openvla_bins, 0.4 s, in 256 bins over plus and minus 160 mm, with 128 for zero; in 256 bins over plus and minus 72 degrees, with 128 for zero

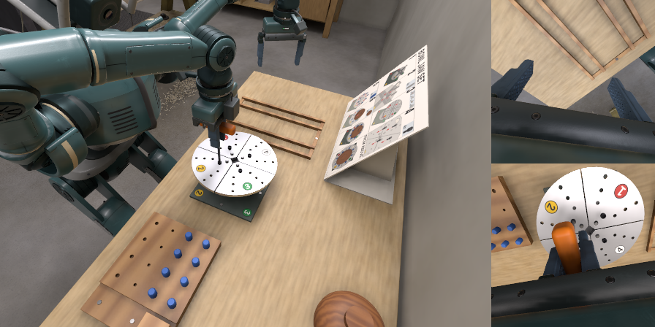R -62 -56 619, -4 66 75, 39 -68 62, 17. L 102 -315 843, -4 66 75, -99 8 -13, 106. Base. Camera 617, 5 -67 -75

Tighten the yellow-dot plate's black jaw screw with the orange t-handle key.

129 127 129 124 183 191 0 128 128 128 128 128 128 246 128 128 128
